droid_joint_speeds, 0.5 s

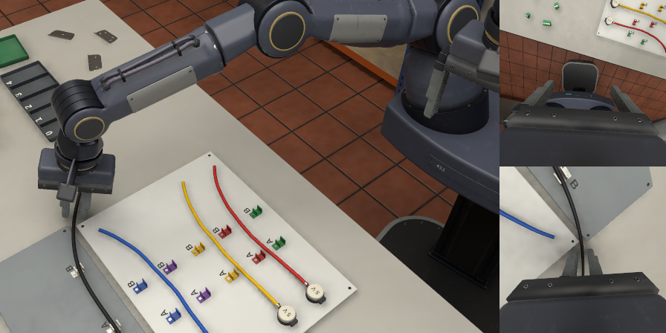R joints 20 68 -11 25 -14 66 -68, 682 -499 17, 19 -17 -97, 71 -66 25, 19. L joints -38 24 8 84 -17 87 49, 377 -8 289, 0 0 -100, 0 -100 0, 110. Torso joints 519. Camera 931 97 746, -52 -44 -73, -65 76 0

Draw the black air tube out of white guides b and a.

[-0.01, -0.02, -0.01, 0.04, -0.01, -0.03, 0.01, 1.00, 0.00, 0.00, 0.00, 0.00, 0.00, 0.00, 0.00, 0.00, 0.000]
